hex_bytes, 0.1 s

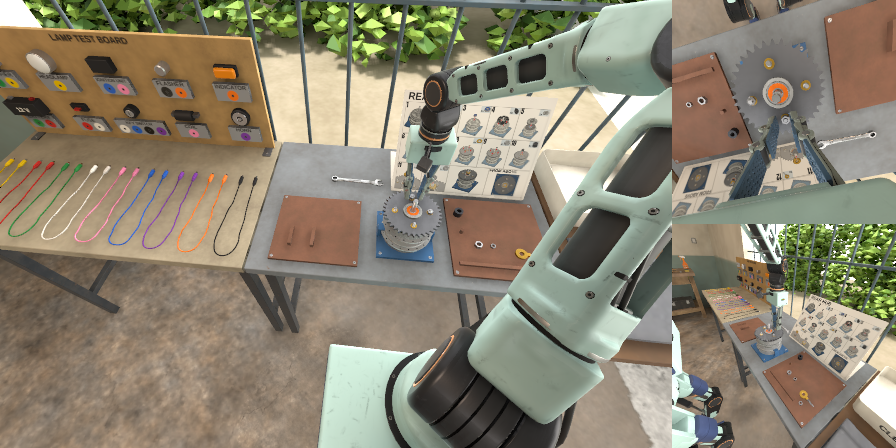R 206 571 503, 1 100 0, -100 1 10, 22. Base. Camera 710, 0 82 57, 100 0 0

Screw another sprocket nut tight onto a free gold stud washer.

800800800800800800EE1800800800
